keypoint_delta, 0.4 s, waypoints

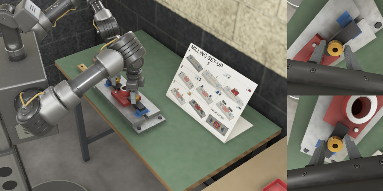R -54 1071 1281, 1 100 0, 20 0 98, 44. L -147 1070 1416, 0 100 -1, 36 1 93, 44. Base. Camera 1163, -1 64 77, 100 1 0

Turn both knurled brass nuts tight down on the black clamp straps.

R500499499555500517444500488 L499500500444500494559500505 B500500500
